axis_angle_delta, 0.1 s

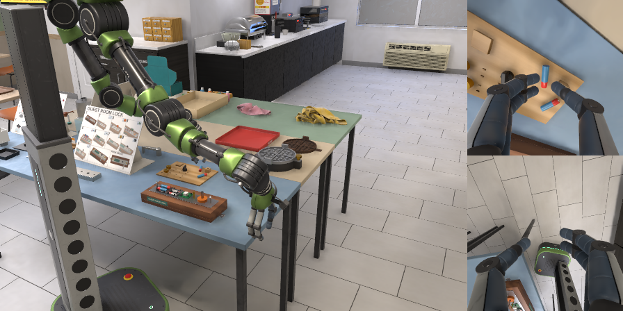R 281 -783 200, 0 0 -100, -95 -31 0, 46, tips 0 -32 145, 12 31 147, -12 31 147. L 564 34 65, 0 0 -100, 76 -65 0, 18, tips 0 18 145, 12 -17 146, -12 -17 147. Base. Camera -400 -1577 902, 54 74 -40, 80 -59 -2

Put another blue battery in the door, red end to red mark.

right position: 0.0 0.0 0.0; gripper: 4.6; thumb: 0.0 0.1 0.0; index: 0.0 -0.1 0.0; middle: 0.0 0.0 0.0
left position: -0.1 -0.2 -1.4; rotation: -0.64 0.20 -0.74 0.7; gripper: 1.8; thumb: 0.0 0.0 0.0; index: 0.0 0.0 0.0; middle: 0.0 0.0 0.0
base: 0.0 0.0 0.0
